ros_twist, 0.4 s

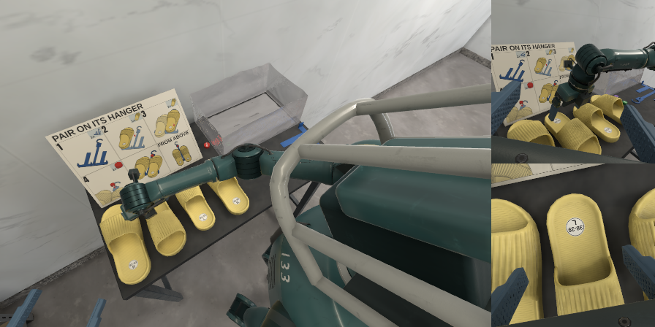R 552 86 104, 31 -10 -94, -31 -95 0, 104. L 417 323 313, 48 -87 -7, -87 -47 -12, 110. Base. Camera 151 150 830, 29 -46 -84, -81 -58 4

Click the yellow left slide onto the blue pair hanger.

right_twist: {linear: {x: 0.006, y: -0.006, z: -0.018}, angular: {x: 0.00, y: 0.00, z: 0.00}}
right_gripper: {position: 0.104}
left_twist: {linear: {x: 0.000, y: 0.000, z: 0.000}, angular: {x: 0.00, y: 0.00, z: 0.00}}
left_gripper: {position: 0.110}
cmd_vel: {linear: {x: 0.000, y: 0.000}, angular: {z: 0.000}}
